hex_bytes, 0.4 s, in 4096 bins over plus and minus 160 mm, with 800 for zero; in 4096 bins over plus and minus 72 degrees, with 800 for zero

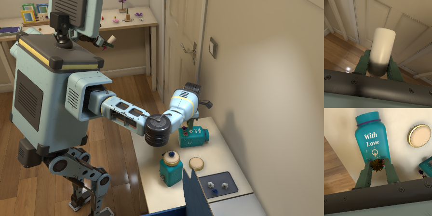R 144 1003 1033, 0 100 -1, 15 -1 -99, 29. L -337 950 1741, 66 60 45, 56 1 -83, 35. Base. Camera 1139, 0 65 76, 100 -1 0

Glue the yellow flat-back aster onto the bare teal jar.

7E27BB8247FA7FF7E0C33800800800800800800B30800800800
